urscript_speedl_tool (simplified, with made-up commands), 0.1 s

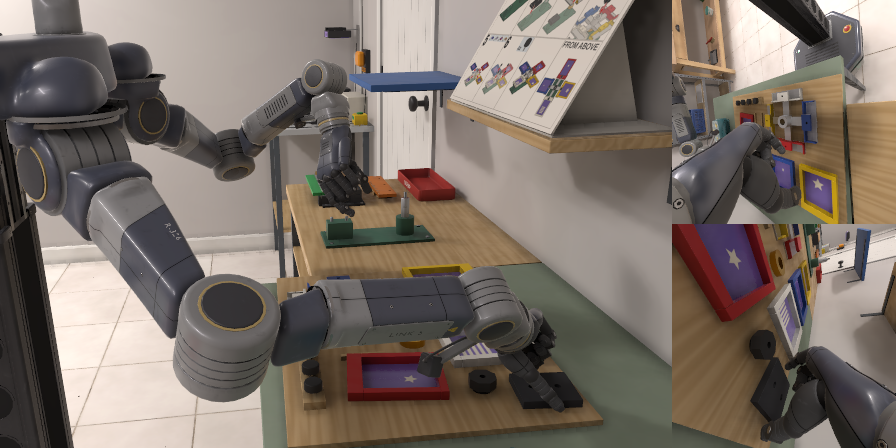R 275 488 793, 62 79 1, -2 0 100, 59, tips 15 -4 124, 15 97 125, 6 43 74, -10 40 66, -22 39 59. L 34 338 1206, 60 80 7, 49 -43 76, 34, tips 15 -13 124, 15 -80 125, 6 -43 74, -10 -40 66, -22 -39 60. Base. Camera 517, -1 31 95, 100 2 0

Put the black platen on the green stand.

right: speedl(in_tool([0.011, 0.002, 0.014, 0.00, 0.00, 0.00]), a=5)
right: rq_move(118)
right: set_thumb([0.000, 0.000, 0.000])
right: set_index([0.000, -0.010, 0.000])
right: set_middle([0.000, 0.000, 0.000])
right: set_ring([0.000, 0.000, 0.000])
right: set_little([0.000, 0.000, 0.000])
left: speedl(in_tool([0.000, 0.000, 0.000, 0.00, 0.00, 0.00]), a=5)
left: rq_move(165)
left: set_thumb([0.000, 0.000, 0.000])
left: set_index([0.000, 0.000, 0.000])
left: set_middle([0.000, 0.000, 0.000])
left: set_ring([0.000, 0.000, 0.000])
left: set_little([0.000, 0.000, 0.000])
set_base([0.000, 0.000, 0.00])
